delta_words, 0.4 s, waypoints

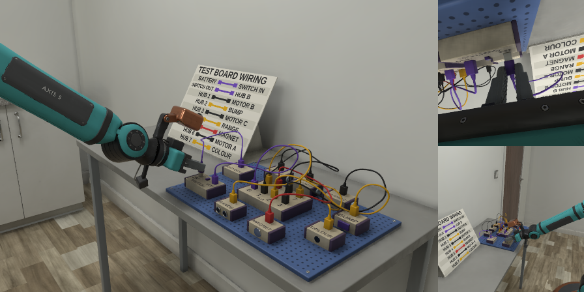R -55 370 961, 70 46 55, -62 0 78, 14. Camera 1199, 0 31 95, 100 0 0

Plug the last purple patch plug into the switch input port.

R right 1 down 18 away 1 close 14
